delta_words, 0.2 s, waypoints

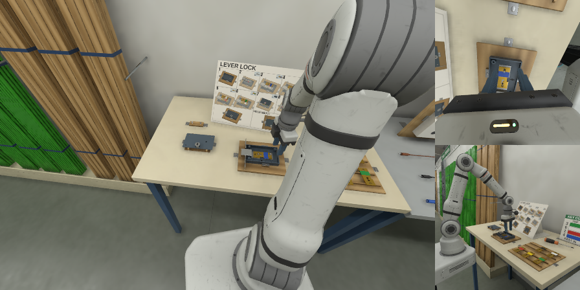R 245 539 466, 1 100 1, 10 1 -99, 42. Base. Camera 1506, 0 75 66, 100 0 0

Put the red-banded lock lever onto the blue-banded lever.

R right 48 near 18 tipnear 1 ccw 20 B500500500
